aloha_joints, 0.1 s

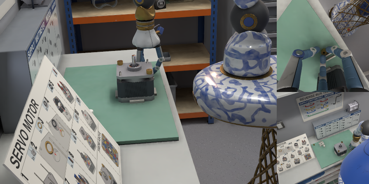R joints 19 18 -7 133 5 30 -142, 358 -140 33, 0 1 -100, -37 93 0, 21, tips 0 -19 147, 16 9 147, -16 9 147. Torso joints 536. Base. Camera 451 1180 583, -4 -90 -43, -100 7 -5
[0.337, 0.309, -0.119, 2.313, 0.085, 0.523, -2.471, 0.15, 0.000, -0.019, 0.147, 0.016, 0.009, 0.147, -0.016, 0.009, 0.147, 0.536, 0.000, 0.000, 0.000]

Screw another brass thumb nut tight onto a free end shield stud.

[0.348, 0.315, -0.121, 2.304, 0.082, 0.526, -2.481, 0.15, 0.000, -0.018, 0.147, 0.016, 0.009, 0.147, -0.016, 0.010, 0.147, 0.536, 0.000, 0.000, 0.000]
